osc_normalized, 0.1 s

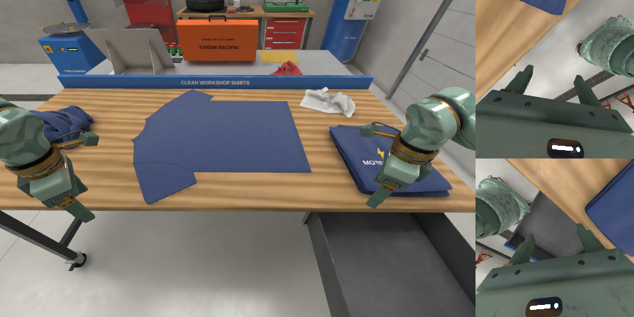R 432 -342 946, -3 0 -100, 79 -61 -2, 81. L 393 351 956, 1 0 -100, -79 -61 -1, 81. Base. Head 0 46. Camera 163 0 1333, 70 0 -72, 0 -100 0

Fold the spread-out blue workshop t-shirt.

[0.103, 0.057, -0.043, -0.003, -0.002, 0.107, -0.33, 0.062, -0.052, -0.037, 0.001, -0.002, -0.097, -0.33, 0.000, 0.000, 0.000, 0.000, 0.000]
